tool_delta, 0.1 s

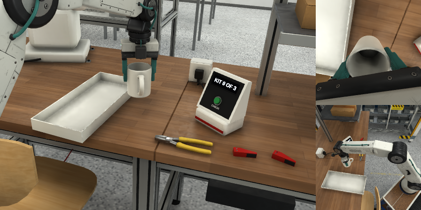R -42 408 951, 0 100 0, 99 0 16, 78. Camera 551, 2 47 88, 100 -5 0

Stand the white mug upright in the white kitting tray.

R521456498500500485490
